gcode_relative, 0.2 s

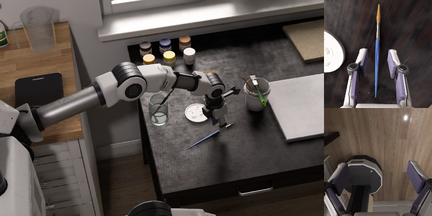R 680 -248 114, 0 0 -100, 0 -100 0, 96. L 752 402 44, 15 6 -99, 37 -93 0, 36. Camera 354 -859 1493, 11 69 -72, 98 -19 -4

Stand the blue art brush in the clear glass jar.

T2 G91 G1 X-0.5 Y0.0 Z-4.8
